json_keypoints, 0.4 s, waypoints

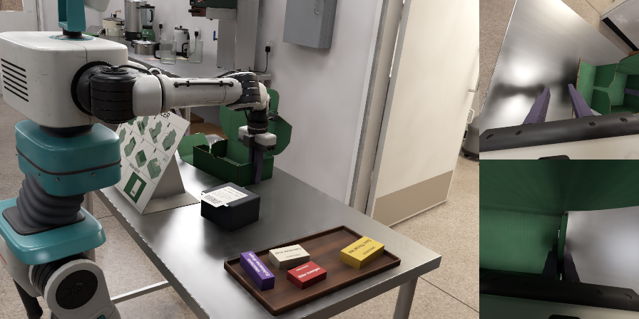R 600 -107 15, 5 1 -100, -2 -100 -1, 10. L 582 283 44, 23 -42 -88, 29 -83 47, 45. Base. Camera -367 -1053 573, 65 68 -34, 74 -67 7
{"right": {"points": [594.9, -107.9, 134.9, 600.8, -91.7, 15.2, 600.2, -121.5, 14.9]}, "left": {"points": [554.9, 333.5, 149.8, 591.5, 256.0, 59.7, 572.8, 310.4, 29.0]}, "base": [0.0, 0.0, 0.000]}

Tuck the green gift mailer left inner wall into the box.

{"right": {"points": [594.4, -108.4, 120.9, 600.9, -97.8, 1.2, 600.3, -118.0, 1.0]}, "left": {"points": [561.6, 290.5, 156.8, 594.3, 206.5, 71.0, 572.5, 258.2, 37.1]}, "base": [0.1, 0.1, 0.001]}
